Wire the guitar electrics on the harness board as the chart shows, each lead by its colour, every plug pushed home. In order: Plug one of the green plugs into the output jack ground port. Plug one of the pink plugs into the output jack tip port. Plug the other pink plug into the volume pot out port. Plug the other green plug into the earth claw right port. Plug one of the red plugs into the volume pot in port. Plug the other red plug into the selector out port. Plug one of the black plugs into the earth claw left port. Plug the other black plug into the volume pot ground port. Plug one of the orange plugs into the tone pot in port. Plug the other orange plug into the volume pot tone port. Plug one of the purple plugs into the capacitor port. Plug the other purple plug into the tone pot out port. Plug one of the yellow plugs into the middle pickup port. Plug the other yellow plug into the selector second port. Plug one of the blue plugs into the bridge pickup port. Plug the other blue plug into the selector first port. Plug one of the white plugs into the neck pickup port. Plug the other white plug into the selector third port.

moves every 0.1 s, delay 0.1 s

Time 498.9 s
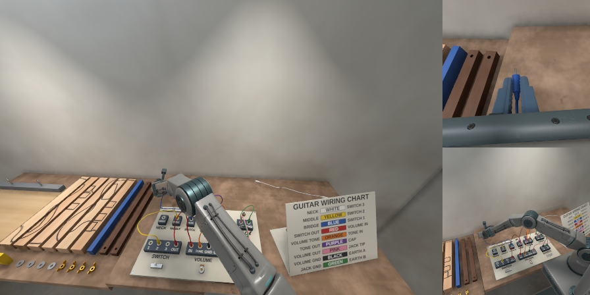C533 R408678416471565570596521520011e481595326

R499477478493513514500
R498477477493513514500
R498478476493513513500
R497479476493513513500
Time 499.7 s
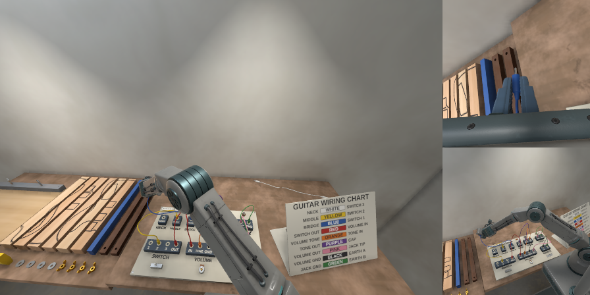C533 R406660398471568568581555480011e482574314

R496479475493514513500
R496480474493514513500
R497481474493513513500
R498482474493513512500
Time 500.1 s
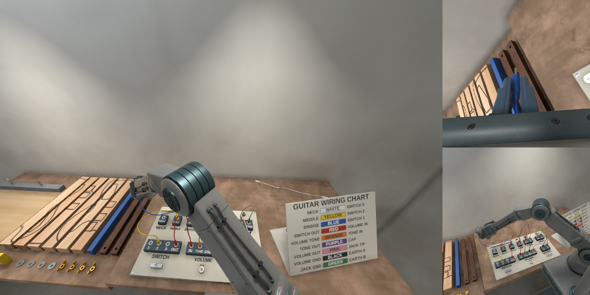C533 R405651387471569567564566460011e483566307

R498484474493514512500
R498486473493514513500
R498488473493514513500
R499489473493514512500
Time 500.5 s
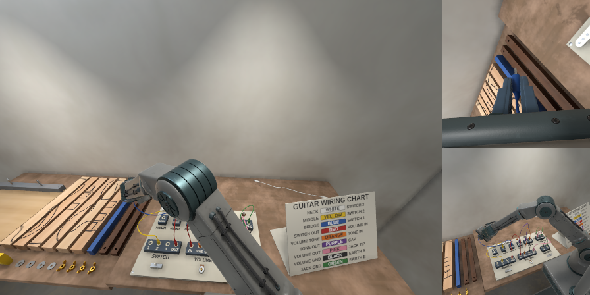C533 R404645376471570565543570443011e485560300

R500491473493514512500
R500493473493514512500
R501493473494514512500
R501495473494514512500e504489486
